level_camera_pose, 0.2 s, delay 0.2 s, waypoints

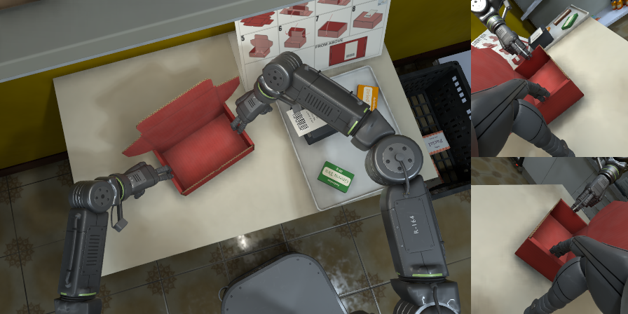R 47 956 302, 11 99 7, -84 13 -52, 81, tips 13 -10 103, 20 89 104, 6 90 105, -9 34 55, -18 32 51. L -210 968 131, 2 100 1, -82 2 -57, 81, tips 13 10 103, 20 -89 104, 5 -90 105, -9 -34 55, -18 -33 50. Base. Camera 1052, 0 98 21, 100 0 0
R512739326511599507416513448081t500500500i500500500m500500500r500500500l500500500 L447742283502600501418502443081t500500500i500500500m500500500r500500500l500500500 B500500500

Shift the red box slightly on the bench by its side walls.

R512740327512599507416514448072i499487502m499496501r501500500 L447742283500600500419500441071m500519501r500501501l501500500
